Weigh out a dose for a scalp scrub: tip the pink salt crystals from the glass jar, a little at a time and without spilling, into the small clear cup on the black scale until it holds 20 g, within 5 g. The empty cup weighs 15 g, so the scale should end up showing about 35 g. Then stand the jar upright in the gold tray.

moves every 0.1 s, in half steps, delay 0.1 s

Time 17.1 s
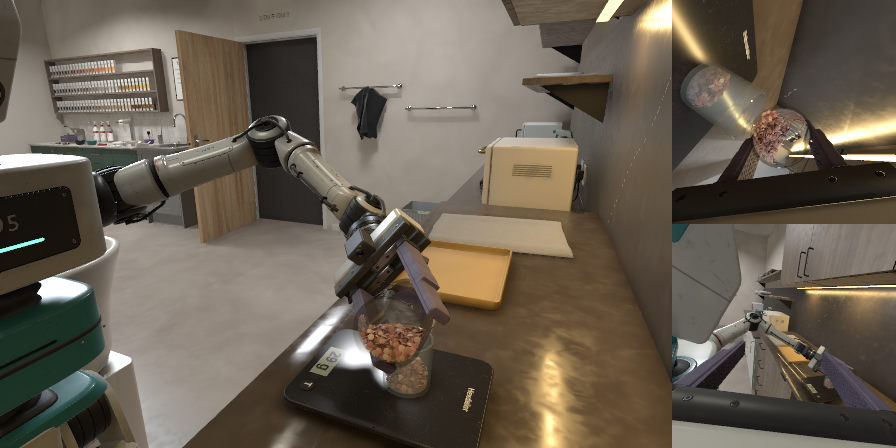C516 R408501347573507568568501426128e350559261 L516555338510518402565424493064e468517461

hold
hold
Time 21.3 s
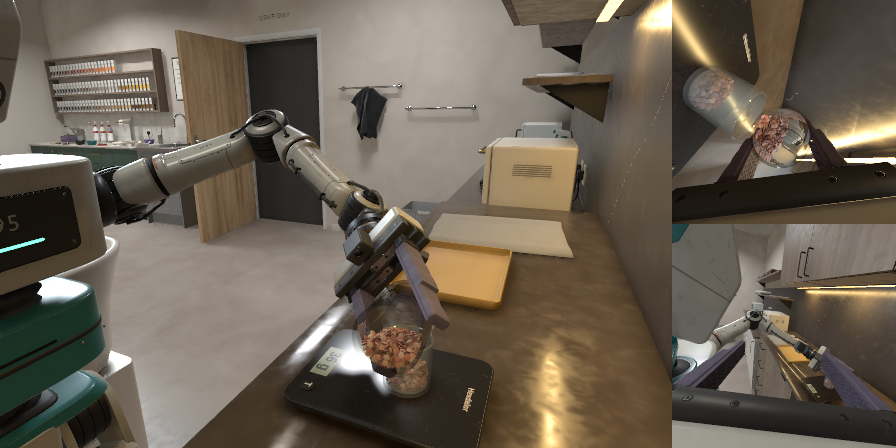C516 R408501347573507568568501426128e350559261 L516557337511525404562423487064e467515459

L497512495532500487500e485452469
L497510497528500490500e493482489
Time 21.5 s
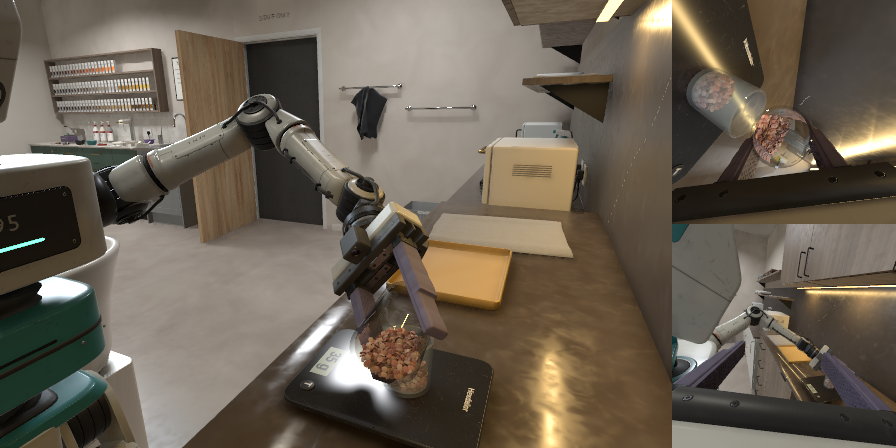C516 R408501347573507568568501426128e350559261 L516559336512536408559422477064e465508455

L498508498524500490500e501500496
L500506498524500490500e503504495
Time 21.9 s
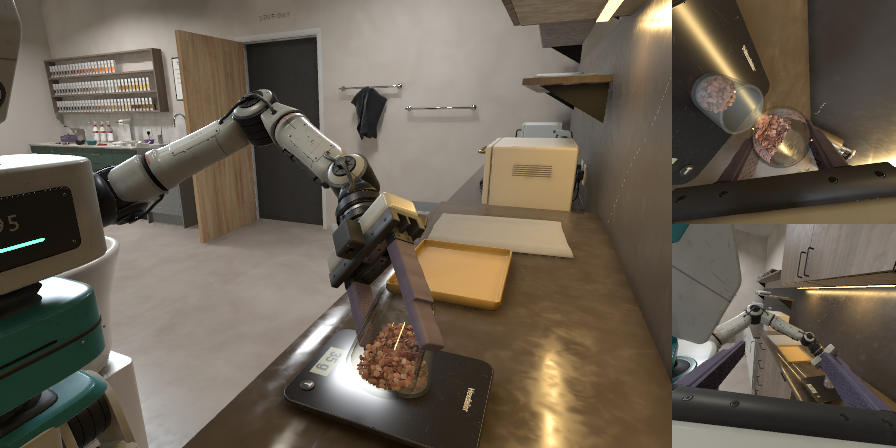C516 R408501347573507568568501426128e350559261 L515560336515553416553424462064e465505453

L500492502529504483500e511522493
L509482512531504481500e511524493
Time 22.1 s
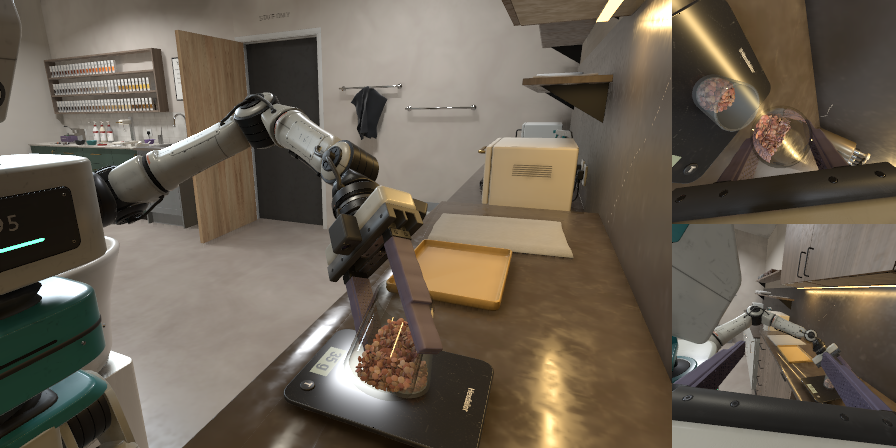C516 R408501347573507568568501426128e350559261 L515560335517560422548426453064e465507452

L515476523531506481500e510524492
L521474538529506481500e509518494
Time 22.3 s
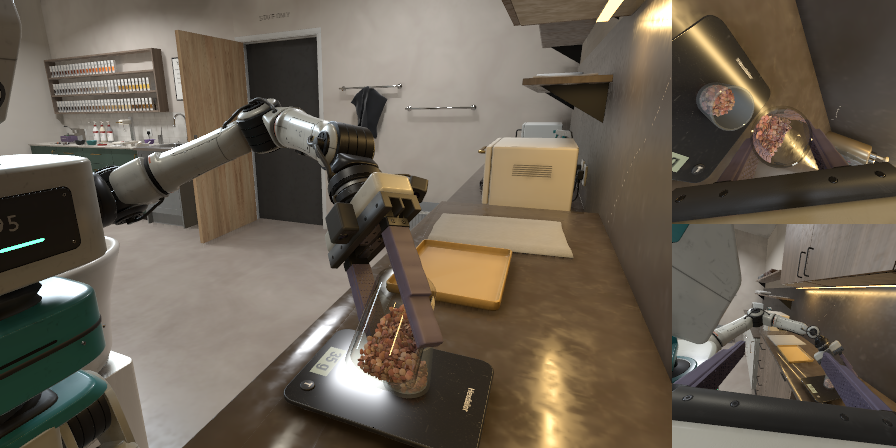C516 R408501347573507568568501426128e350559261 L516558337520568430542429443064e466509451

L525476550529506481500e505510497
L530478563529508481500e498494502
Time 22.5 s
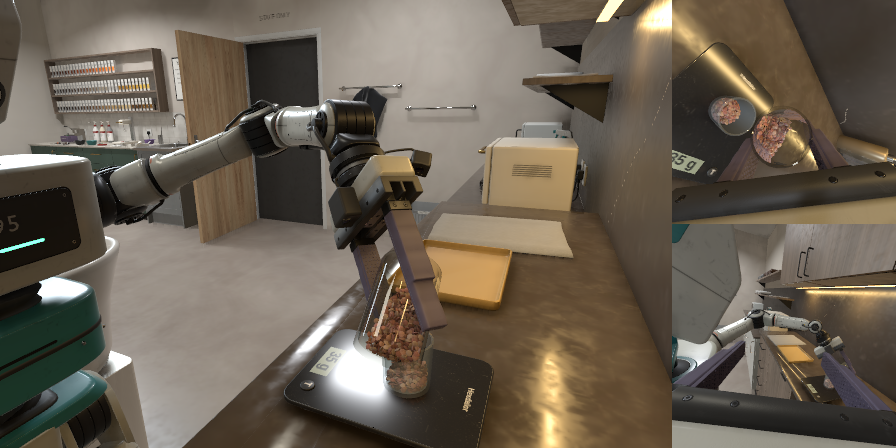C516 R408501347573507568568501426128e350559261 L518555342523574437536433435064e467511450

L535482574531508481500e491474504
L542484585531508481500
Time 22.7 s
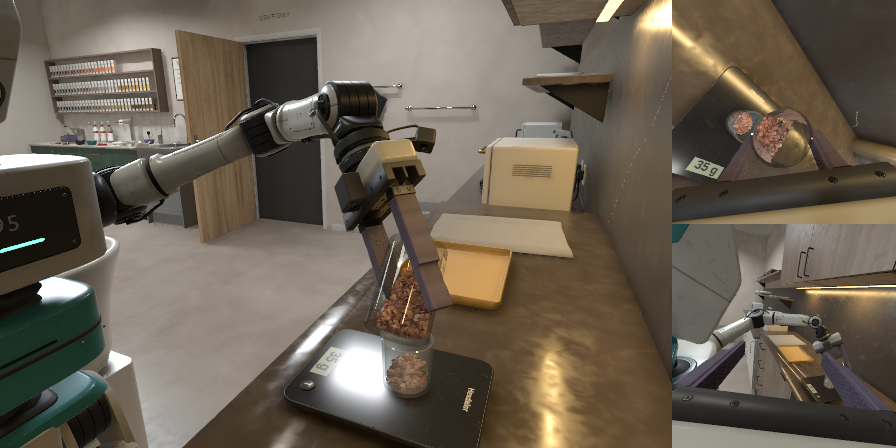C516 R408501347573507568568501426128e350559261 L522553349527579445529439426064e467511451

L543486593531508481500
L549490600529508483500
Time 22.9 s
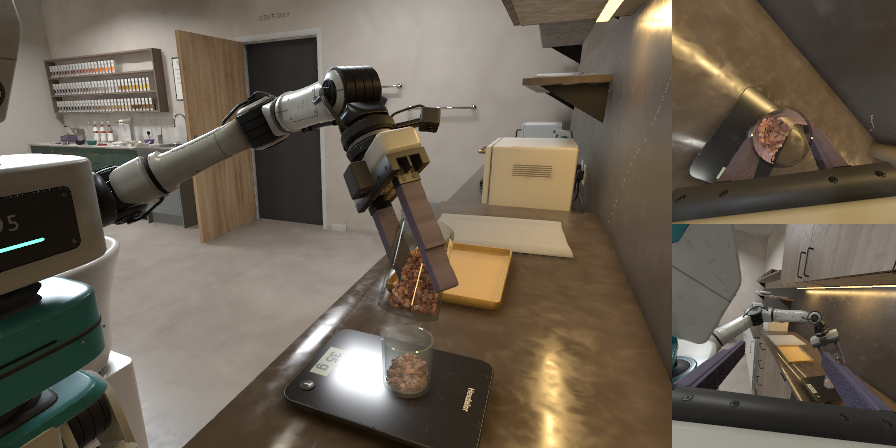C516 R408501347573507568568501426128e350559261 L527551359531583453522446419064e466508452

L549494602527506484500
L549498602525506484500e495500532
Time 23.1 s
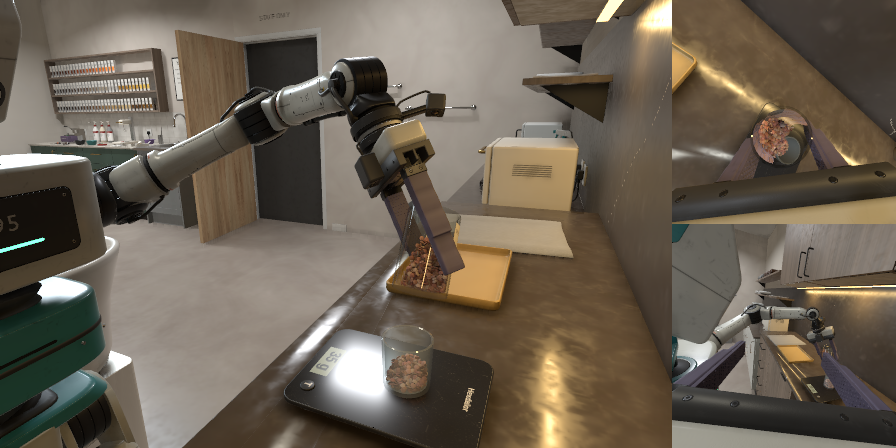C516 R408501347573507568568501426128e350559261 L532551370535585462516454413064e465506455

L547500602523506485500e495504534
L547504602524506487500e495504532
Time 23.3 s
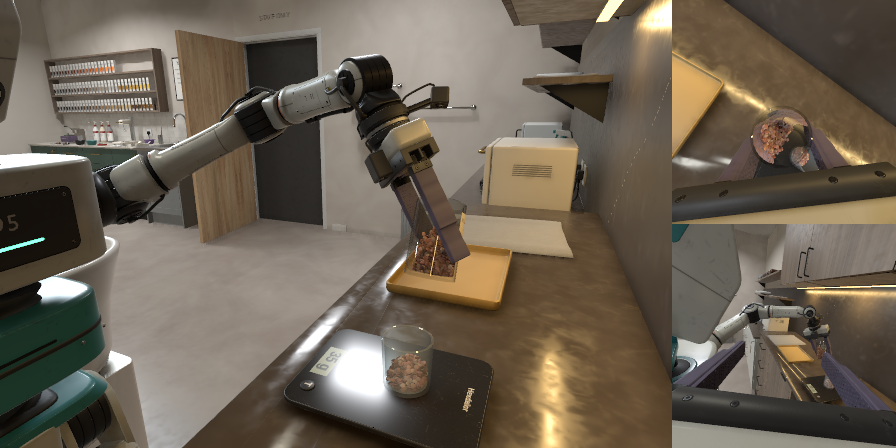C516 R408501347573507568568501426128e350559261 L537550381540586469512461409064e464506458

L547506600524506487500e494506530
L549510598522506487500e495508532
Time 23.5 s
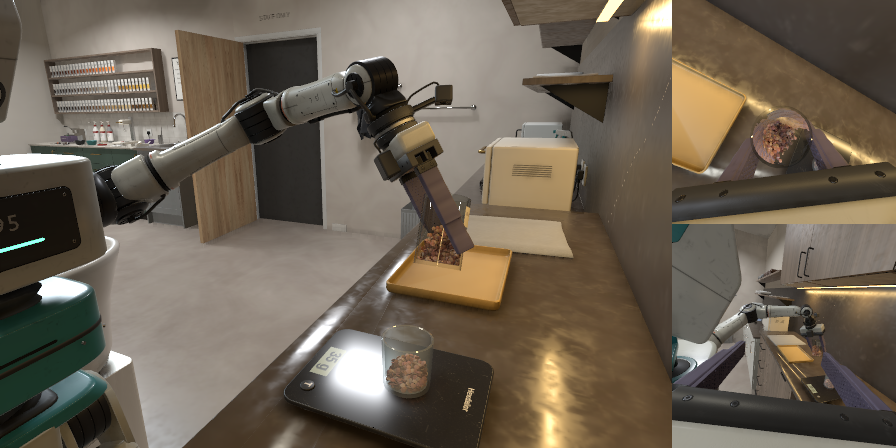C516 R408501347573507568568501426128e350559261 L543551392543587475508469405064e463506462

L549514600522504487500e495510532
L547518598522504487500e495512532
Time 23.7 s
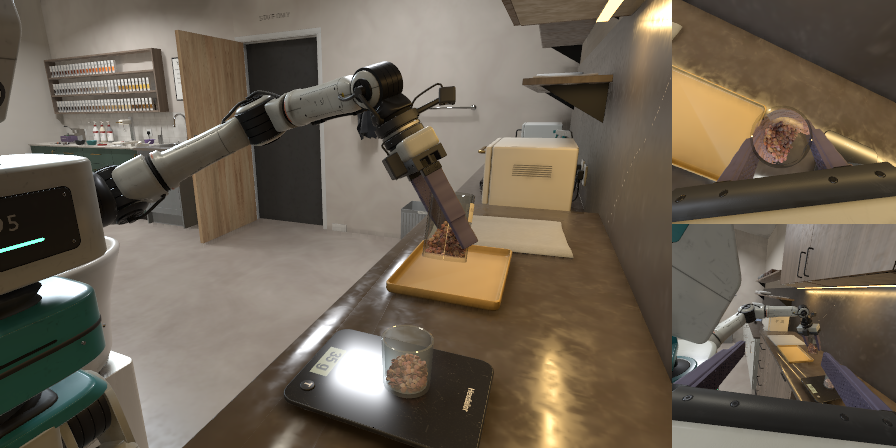C516 R408501347573507568568501426128e350559261 L548552403547586481504477403064e463507466

L546524596522506487500e491512533
L546532594522506487500e490506529
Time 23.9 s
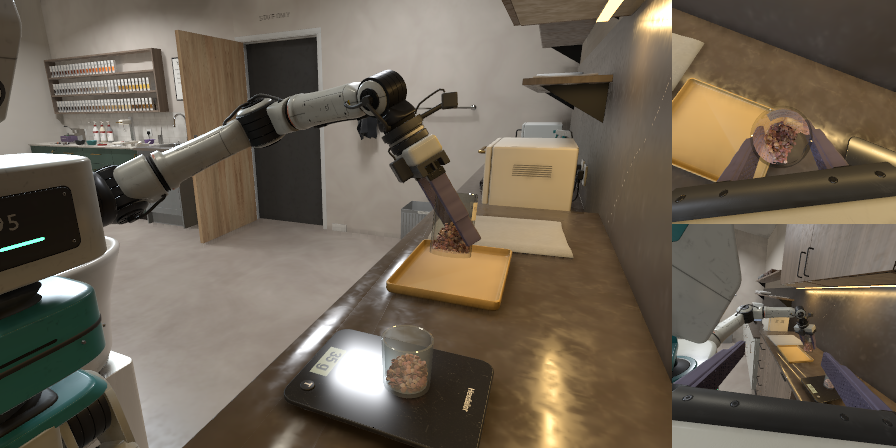C516 R408501347573507568568501426128e350559261 L553555414551585488501485401064e462508469

L545538590520504487500
L538546580516504488500e493510524
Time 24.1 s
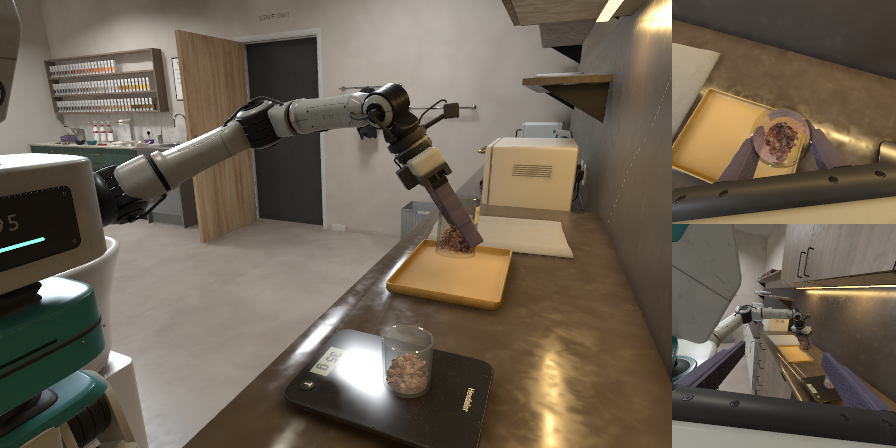C516 R408501347573507568568501426128e350559261 L558559424555583493498493400064e461509472

L531556567510502492500e496512519
L521556547e501512512
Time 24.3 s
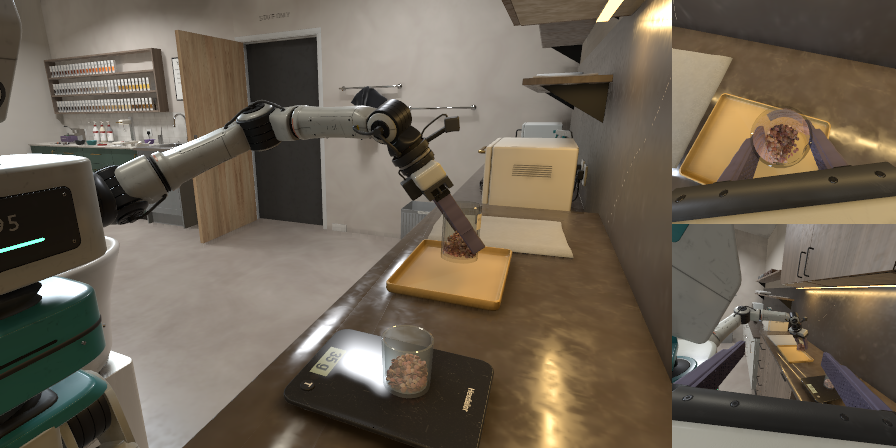C516 R408501347573507568568501426128e350559261 L562565433558581497497498400064e460511475

L510552526502500500500e501508506
L505538511e502504500
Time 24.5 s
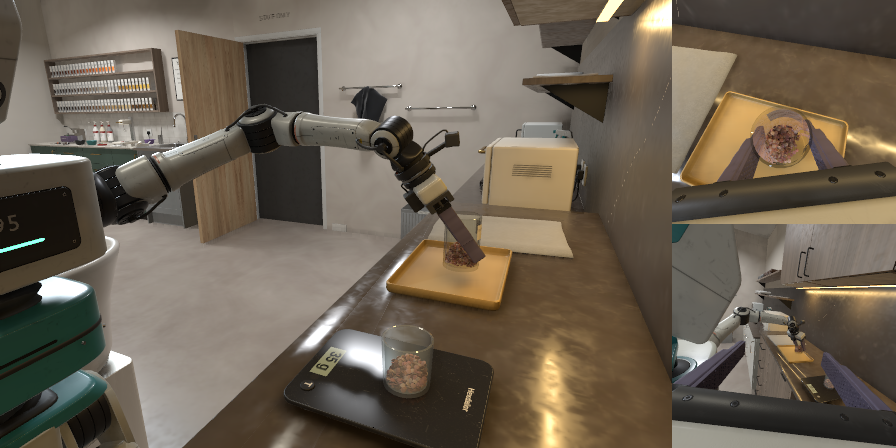C516 R408501347573507568568501426128e350559261 L564571437559581498497499400064e460512477

L501524504
L498514500
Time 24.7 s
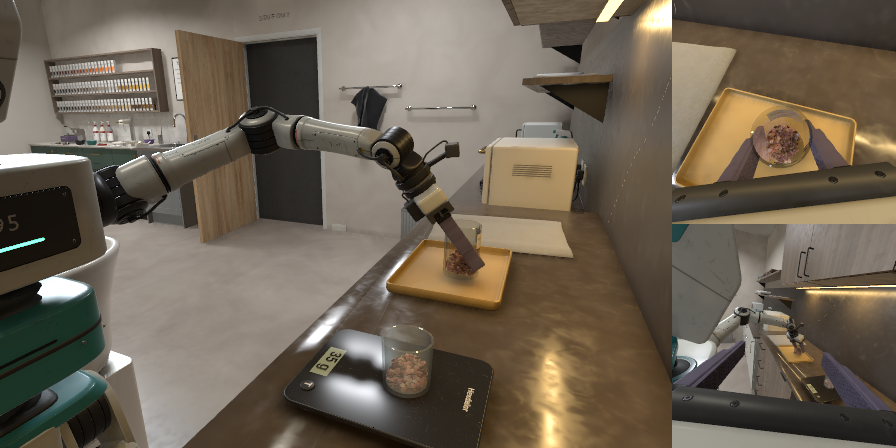C516 R408501347573507568568501426128e350559261 L565575438559581498497500400064e460513477

L500508500
L500506500
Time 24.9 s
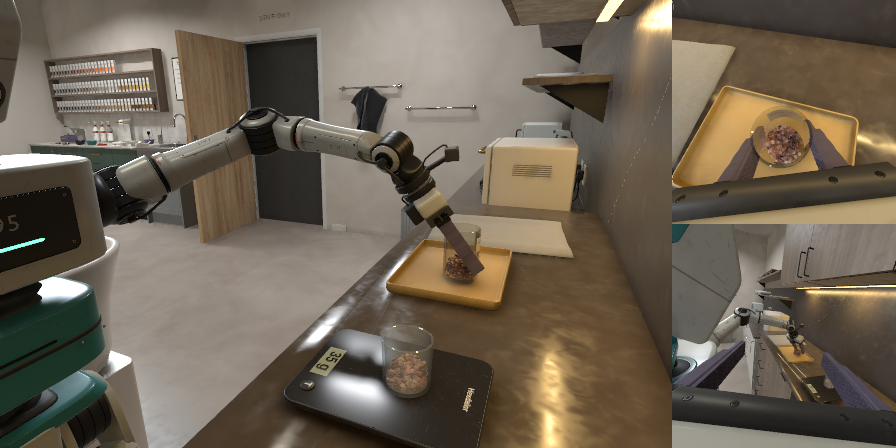C516 R408501347573507568568501426128e350559261 L565576438559581498497500400064e460513477

L500504500
hold
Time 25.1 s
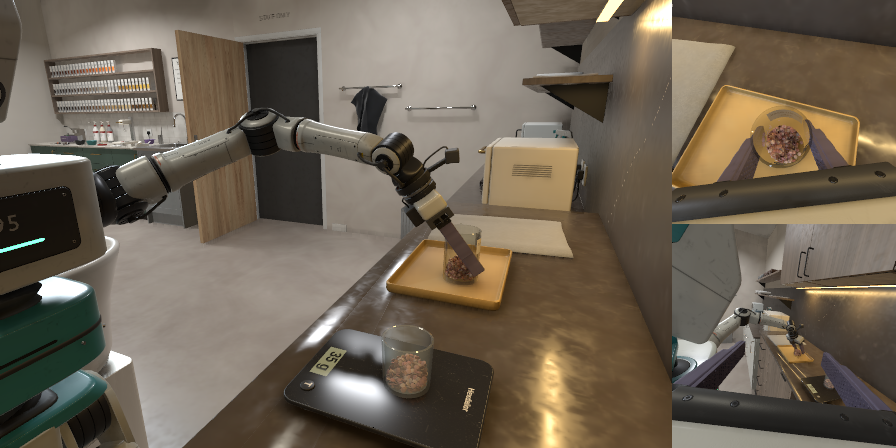C516 R408501347573507568568501426128e350559261 L565577438559581498497500400064e461513477

L498500500
hold
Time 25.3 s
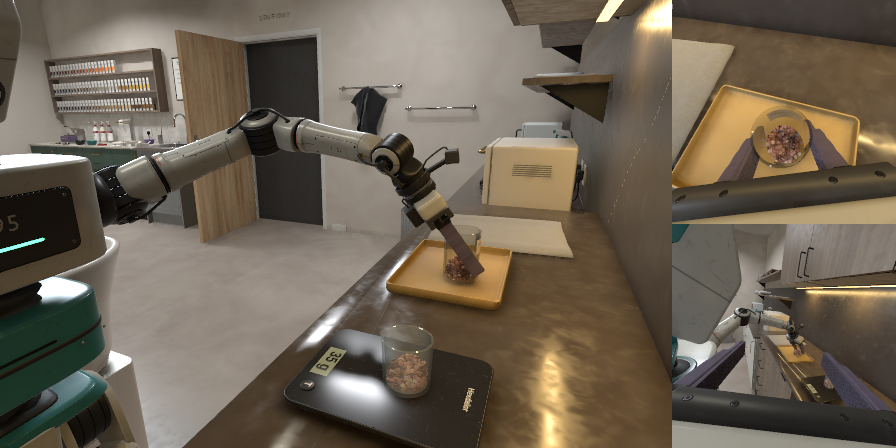C516 R408501347573507568568501426128e350559261 L565577438559581498497500400064e461513477

hold
L500502500500500500526
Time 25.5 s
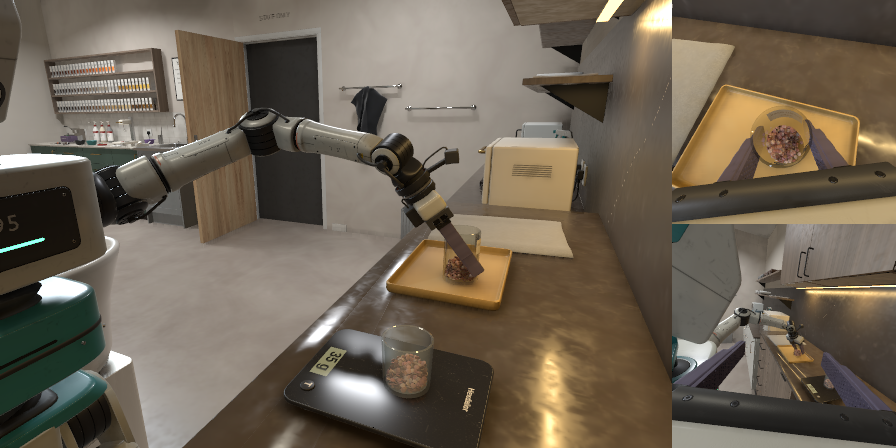C516 R408501347573507568568501426128e350559261 L565577438559581498497500400064e461513477

hold
hold
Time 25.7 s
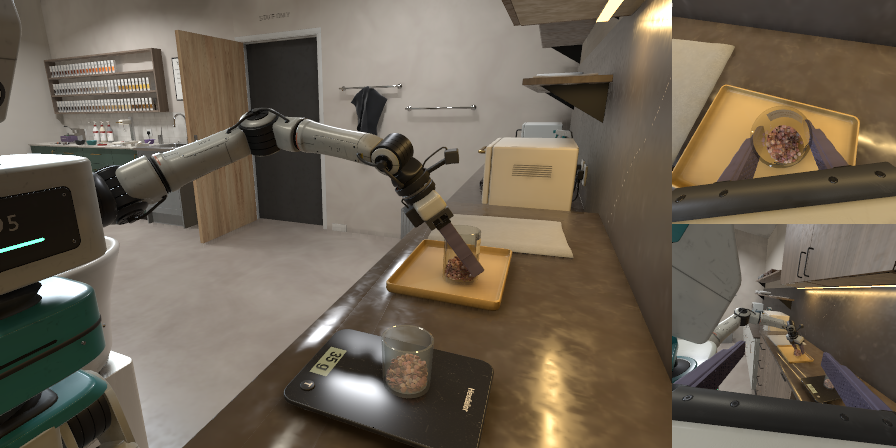C516 R408501347573507568568501426128e350559261 L565577438559581498497500400064e461513477

hold
hold
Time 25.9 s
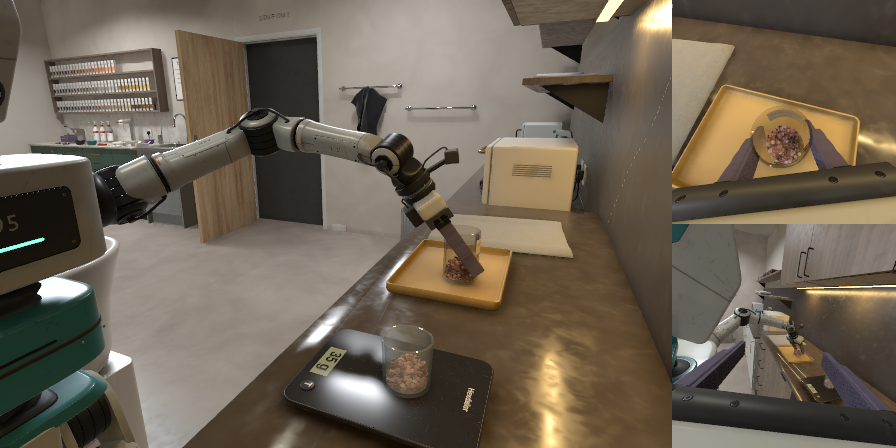C516 R408501347573507568568501426128e350559261 L565577438559581498497500400070e461513477

L500500500
L500498500500500500538
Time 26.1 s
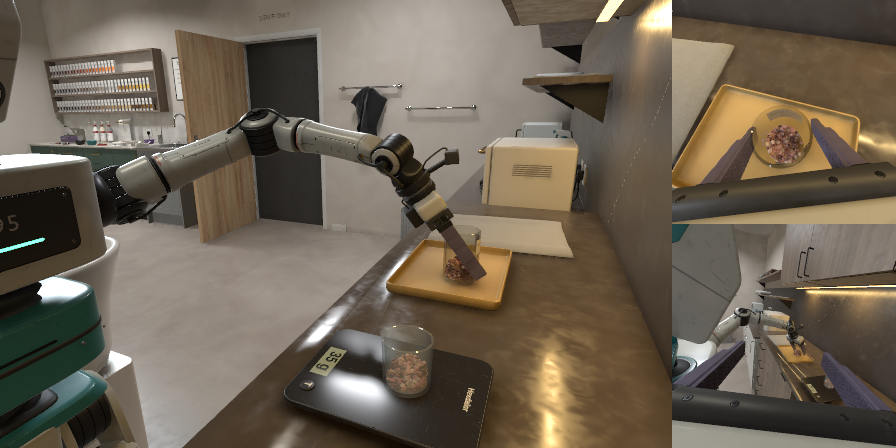C516 R408501347573507568568501426128e350559261 L565577438559581498497500400090e461514477

L496494501
L492486500
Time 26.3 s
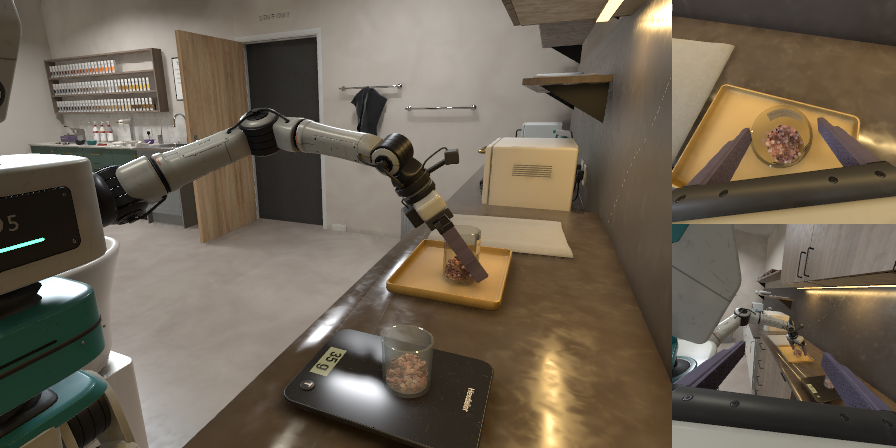C516 R408501347573507568568501426128e350559261 L565577438559581498497500400122e461513477

L480474502
L469458501
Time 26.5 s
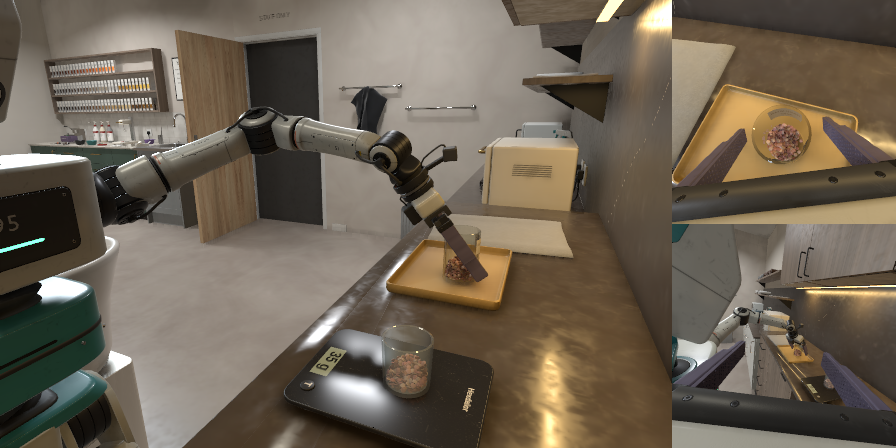C516 R408501347573507568568501426128e350559261 L563575438559581498497500400128e460513477

L459444501
L455436502
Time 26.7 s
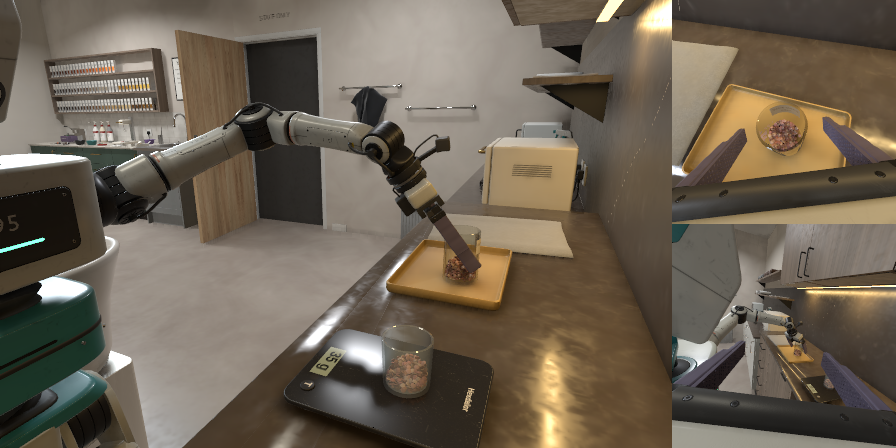C516 R408501347573507568568501426128e350559261 L560570438559581498497500400128e458511480

L451434501
L451434501
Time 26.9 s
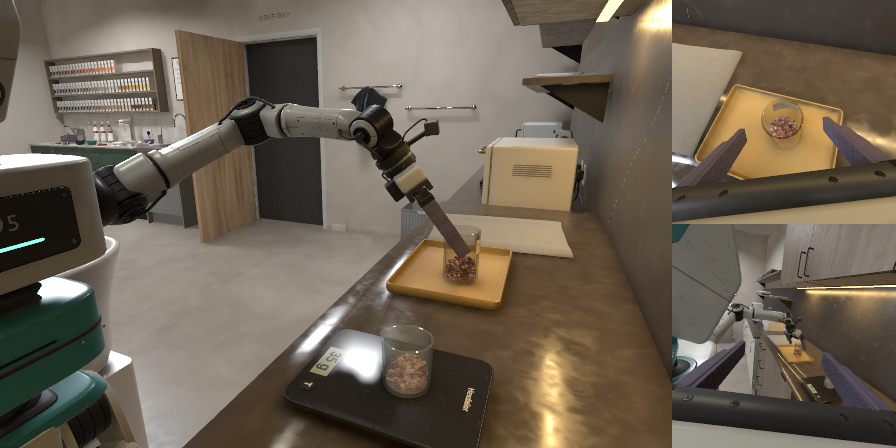C516 R408501347573507568568501426128e350559261 L554563438559581498497500400128e455508483

L457442501e478490521
L466452502
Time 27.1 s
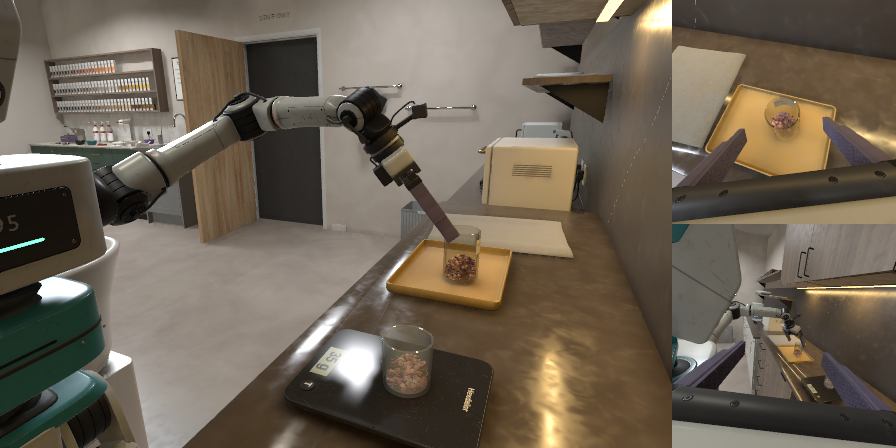C516 R408501347573507568568501426128e350559261 L549555438559580498497500400128e451506486

L476468501
L484480500
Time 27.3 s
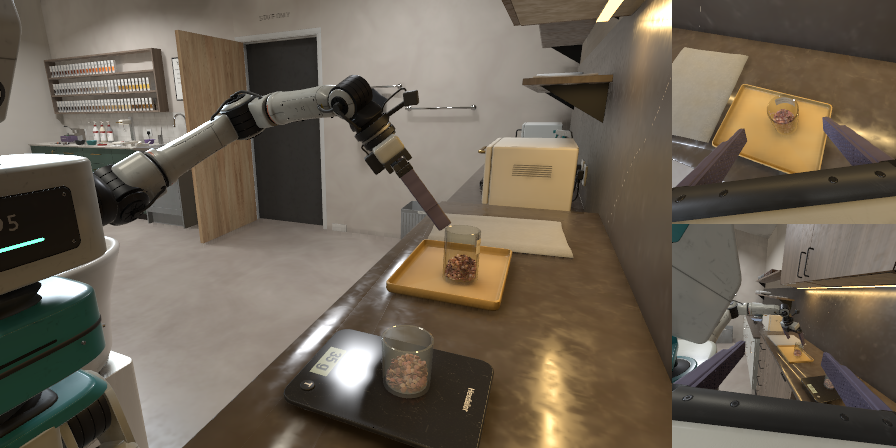C516 R408501347573507568568501426128e350559261 L546551439559581498497500400128e449506488

L492490500
hold
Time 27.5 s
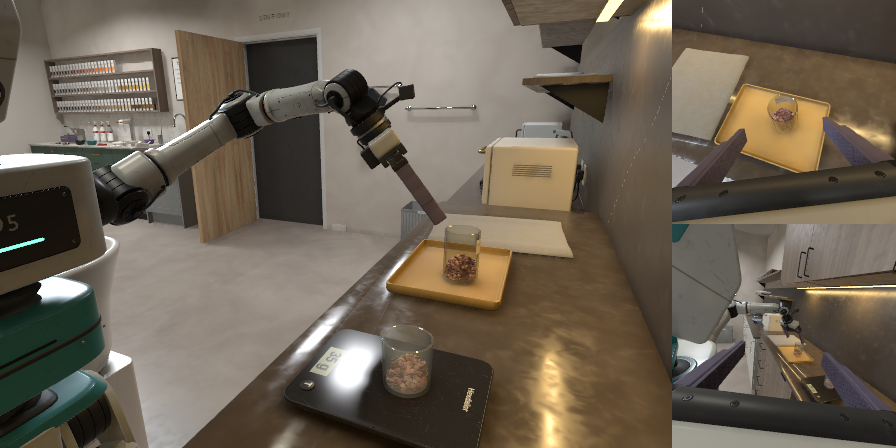C516 R408501347573507568568501426128e350559261 L544549439559581498497500400128e448505489

hold
hold
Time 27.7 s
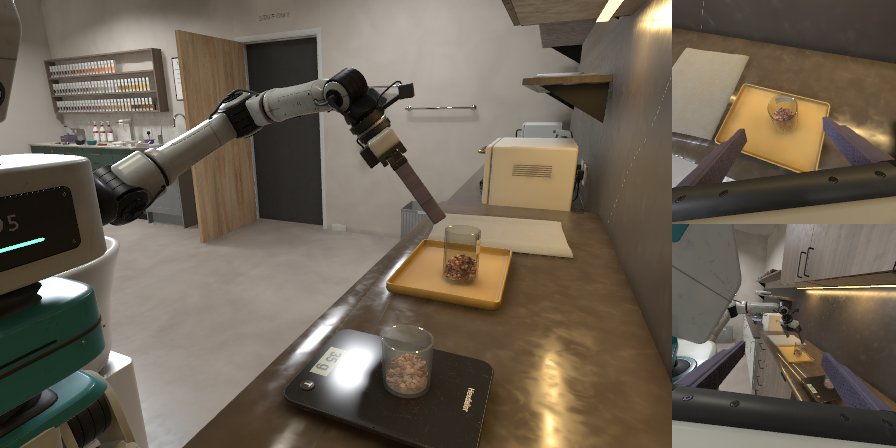C516 R408501347573507568568501426128e350559261 L544549439559581498497500400128e448505489

hold
hold
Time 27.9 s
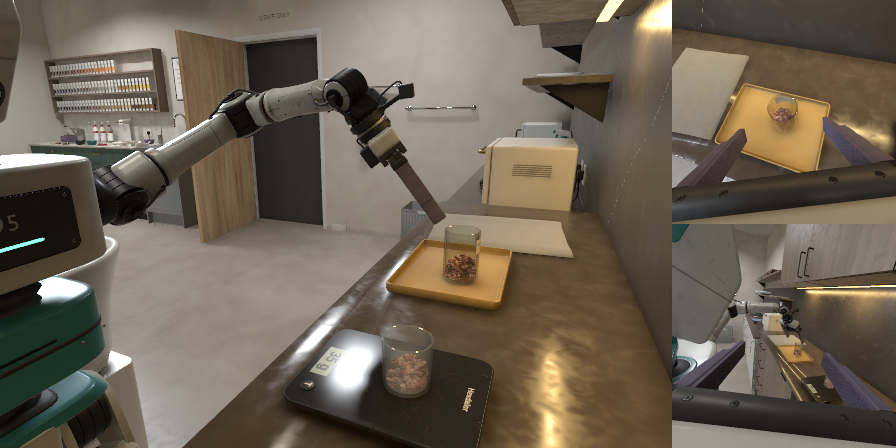C516 R408501347573507568568501426128e350559261 L544549439559581498497500400128e448505489

hold
hold
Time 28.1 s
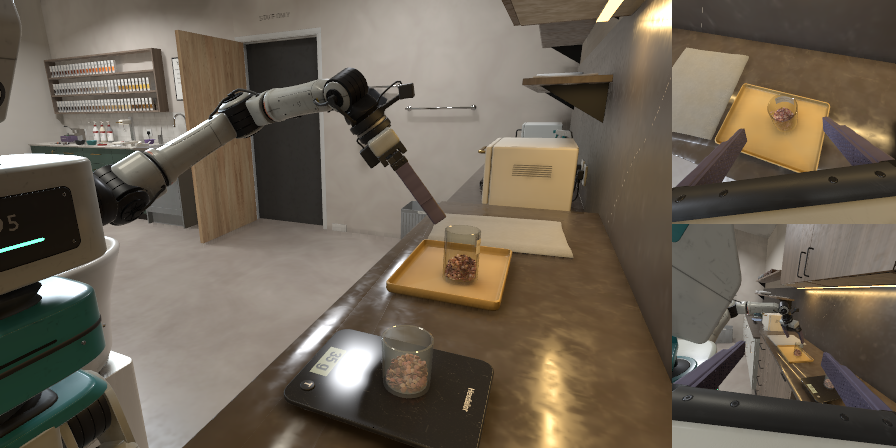C516 R408501347573507568568501426128e350559261 L544549439559581498497500400128e448505489

hold
hold
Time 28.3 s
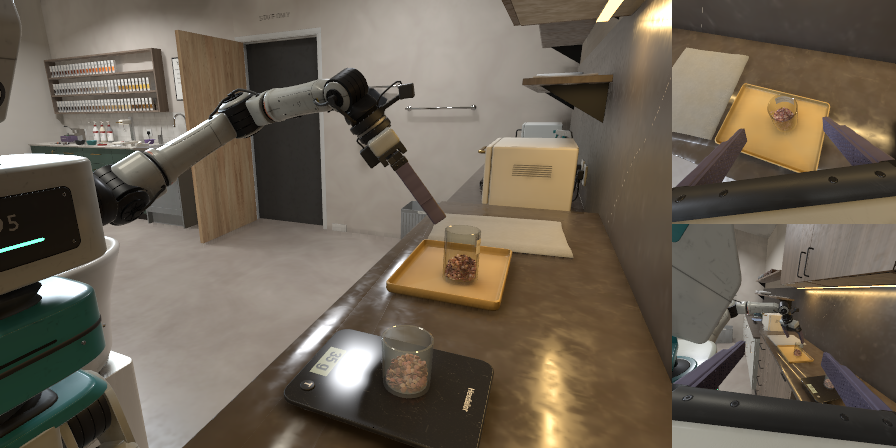C516 R408501347573507568568501426128e350559261 L544549439559581498497500400128e448505489

hold
hold
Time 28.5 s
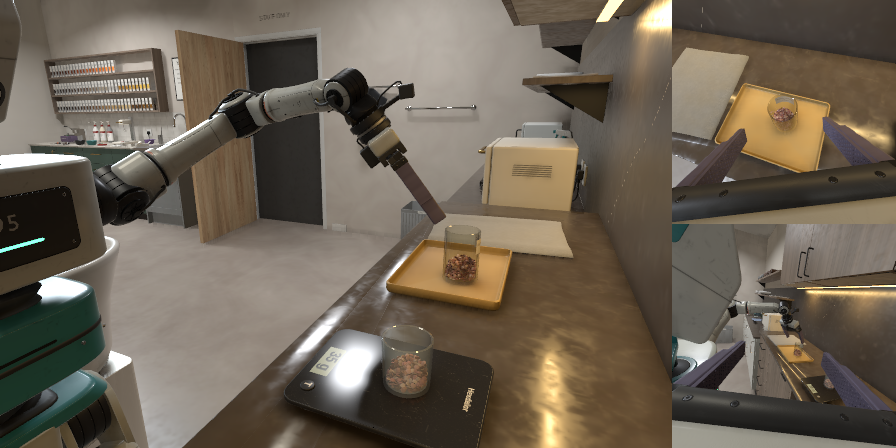C516 R408501347573507568568501426128e350559261 L544549439559581498497500400128e448505489

hold
hold
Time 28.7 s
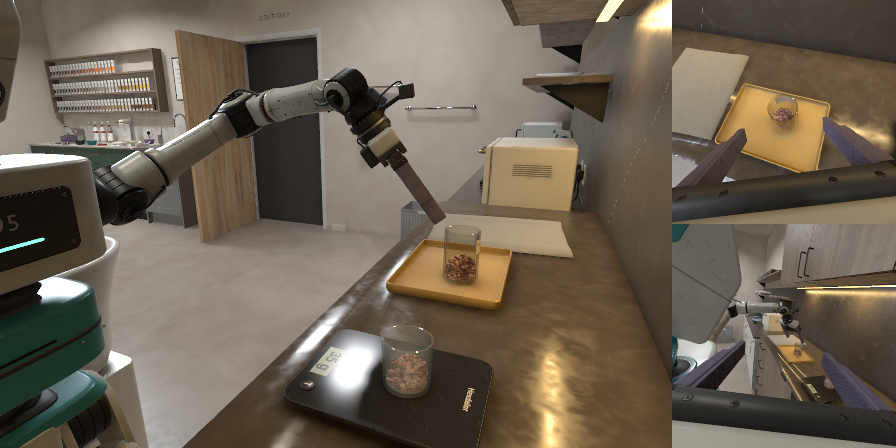C516 R408501347573507568568501426128e350559261 L544549439559581498497500400128e448505489

hold
hold
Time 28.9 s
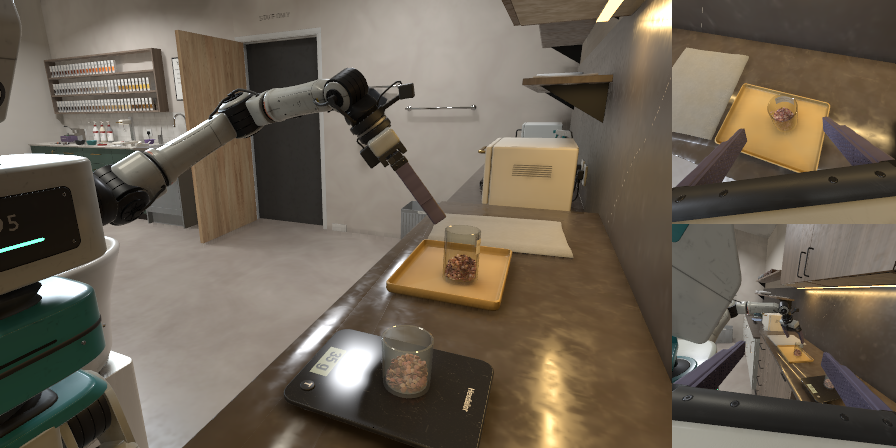C516 R408501347573507568568501426128e350559261 L544549439559581498497500400128e448505489

done
